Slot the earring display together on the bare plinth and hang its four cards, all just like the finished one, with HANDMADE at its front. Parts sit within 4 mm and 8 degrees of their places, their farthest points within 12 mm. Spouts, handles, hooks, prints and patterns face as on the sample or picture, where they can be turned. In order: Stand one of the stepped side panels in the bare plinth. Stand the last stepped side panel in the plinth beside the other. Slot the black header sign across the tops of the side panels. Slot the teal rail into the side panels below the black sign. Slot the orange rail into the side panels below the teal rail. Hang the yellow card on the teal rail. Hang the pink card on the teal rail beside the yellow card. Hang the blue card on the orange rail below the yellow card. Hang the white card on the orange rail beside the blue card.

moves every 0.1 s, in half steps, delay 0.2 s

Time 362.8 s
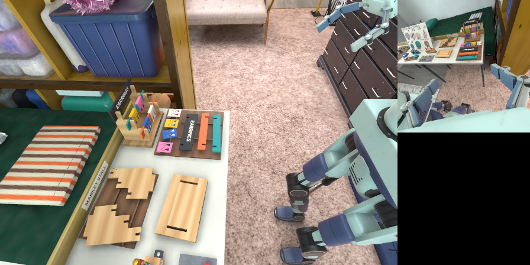C552 R596579396422558477476506597138e633477352

hold
R500504500
R500512500e500512500
R500526500e499526498
R500536500e499538498
R500546500e502542504
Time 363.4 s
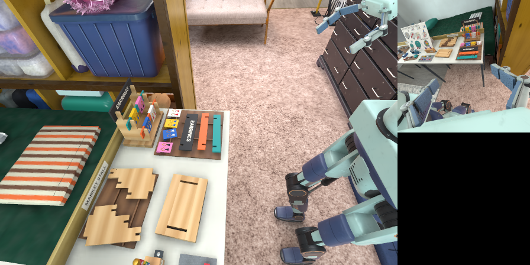C552 R596583396422559477476506597138e633480352

R500550500e503544505
R500548500e502542504
R500542500e500540500
R500540500e500540500
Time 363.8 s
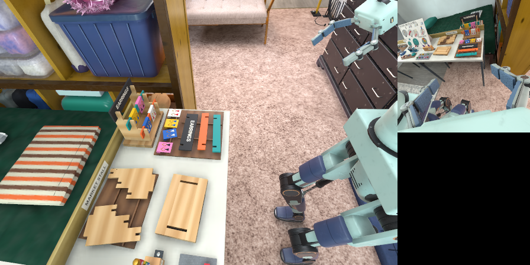C552 R596592396422558477476506597138e634489353

R500538500e499538498
R500540500e499540498
R500540500e499540498
R500538500e499540498
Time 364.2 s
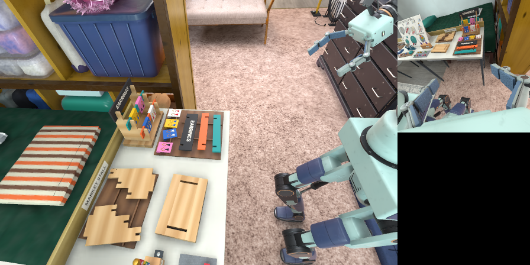C552 R596602396422558477476506597138e634498353

R500538500e499540498
R500540500e499540498
R500542500e500542500
R500540500e499540498
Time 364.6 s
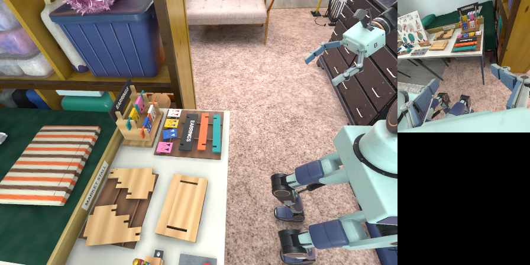C552 R596610396422558477476506597138e634507353

R500538500e499540498
R500530500e497538495
R500520500e496528493
hold
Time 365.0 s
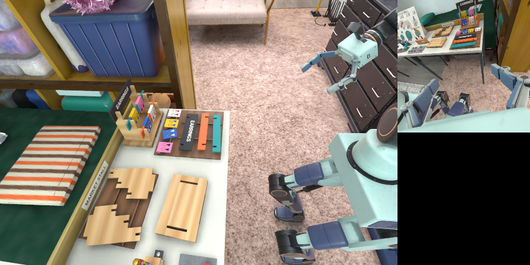C552 R596618396422558477476506597138e633515352

hold
hold
hold
hold
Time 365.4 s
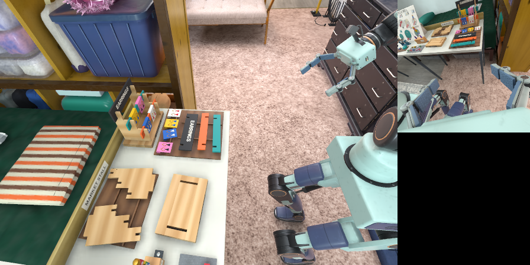C552 R596619396422558477476506597138e633517352

B505501500
B516503500
B531506500
B544509500
B552510500
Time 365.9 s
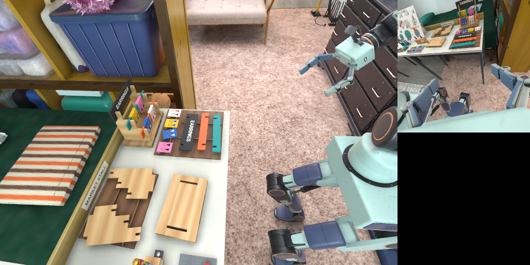C552 R590619395422558477476506597138e627517351

B554511500
B549510500
B541508500
B527505500
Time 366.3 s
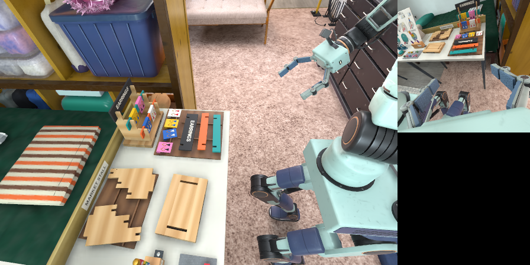C552 R569619393422558477476506597138e603517348

B512502500
hold
hold
hold
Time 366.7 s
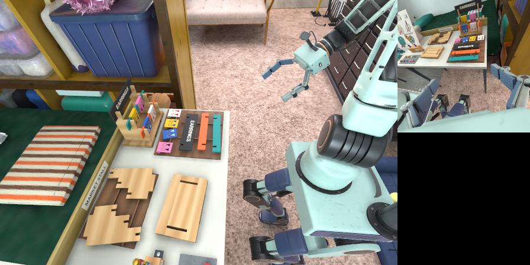C552 R559619392422559477476506597138e596517347

hold
hold
B500502500
B500507500
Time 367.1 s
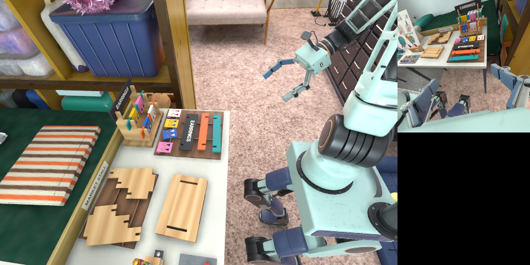C552 R559619392422558477476506597138e596517348

B500514500
B501522500
B501528499
B501530499
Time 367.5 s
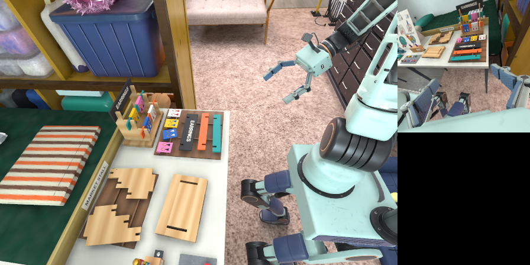C552 R559619387422558477476507597138e596517342

B500531499
B500530500
B500527500
B501521500
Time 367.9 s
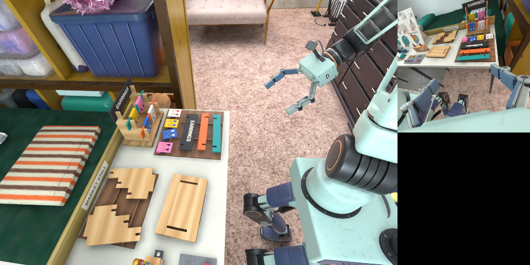C552 R558619373422558477476506597138e595517329

B501514499
hold
hold
hold
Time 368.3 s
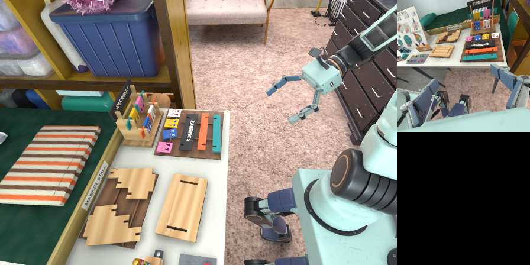C552 R557619366422558477477506597138e594517322

hold
hold
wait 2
R498500501500496500500
R495500503502492499500
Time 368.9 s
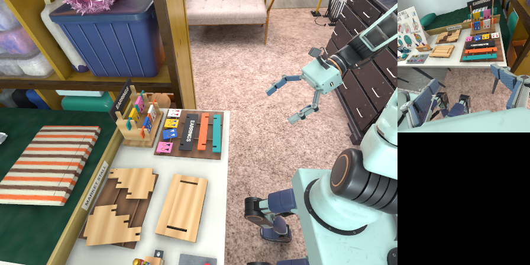C552 R557619367422558477476506597138e594517322

R489500506506484499500
R483500507508478498500
R477502508508472498500
R472502511510464497500
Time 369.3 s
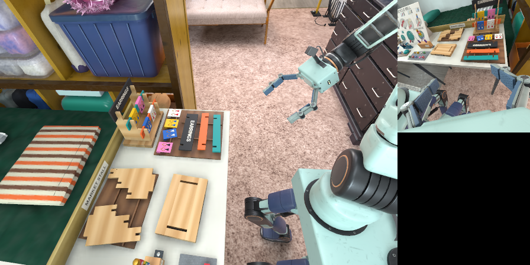C552 R555619368425560471466503594138e593518325

R466502513511458499500e478514539
R460502514513454500500e470516541
R452504516515450499500e468518542
R446504518515444499500e463522545
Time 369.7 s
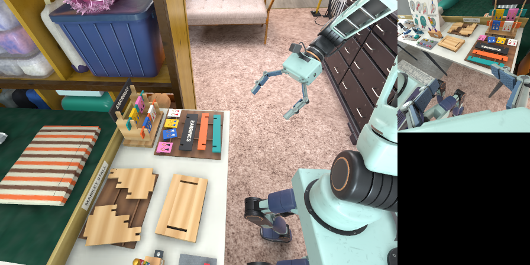C552 R548619371438564455439497579138e589521333

R437504518516442500500e454524545
R427504516517438502500e446526543
R419506514519436501500e438530540
R409506512519432501500e427532537
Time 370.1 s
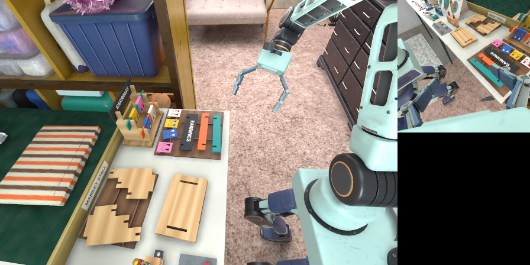C552 R534620374462570440411489544138e579526343

R399506506520432503500e418536530
R391506499519432506500e412538522
R387506492519434506500e407538513
R382506486519434506500
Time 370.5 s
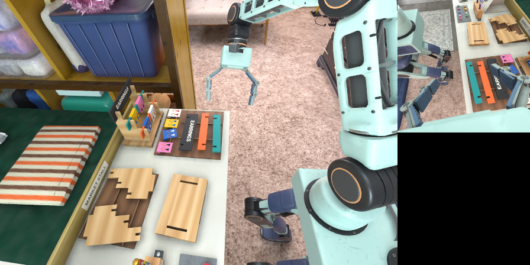C552 R513621376493579439402484491138e562534350

R375506474517434507500
R376506464516438505500
R378506454517442507500
R380504444515444508500
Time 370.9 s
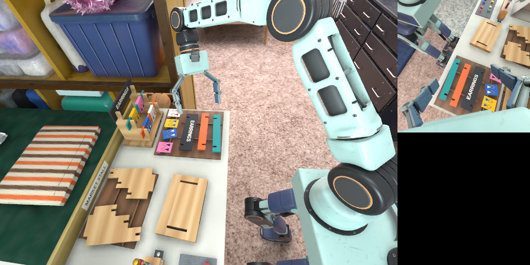C552 R486623371518586452419485443138e540544349

R386504434513448507500
R394504429513452507500
R403504425513456507500
R412504420510458506500
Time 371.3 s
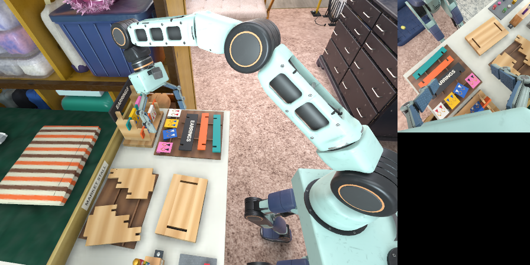C552 R461624357530591471449490415138e520554339

R424504421510462506500
R433504422507466505500
R445502427507472505500
R454504434506476503500
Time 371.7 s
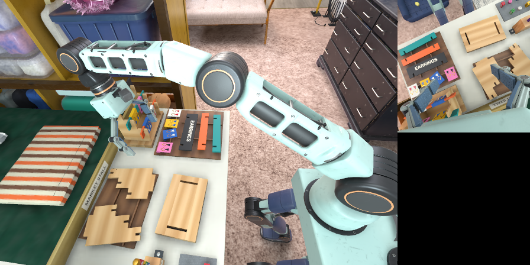C552 R444624340533594487477495403138e506563325

R462502441505478504500
R471504450504482503500
R478502459504488503500
R485502467503492501500
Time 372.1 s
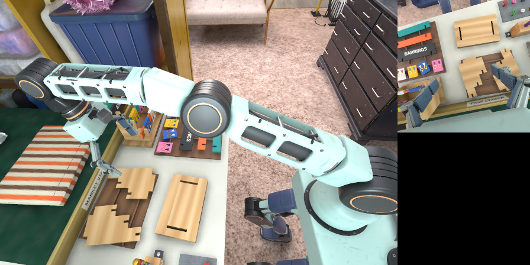C552 R436625327532595497493499400138e499569314

R492502481501494502500
R496502493
hold
hold
